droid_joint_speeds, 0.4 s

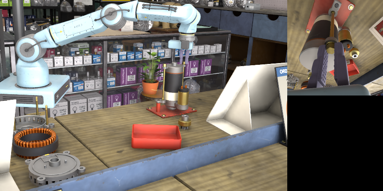R joints 0 63 -23 32 -14 105 60, 759 -64 224, 0 -1 -100, 97 -25 0, 12. Torso joints 582. Base. Camera 615 -1600 527, -2 96 -29, 100 3 3

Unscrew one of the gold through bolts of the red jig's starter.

[0.06, -0.05, 0.35, 0.06, -0.27, -0.07, -1.85, 1.00, 0.000, 0.000, 0.000, 0.000]
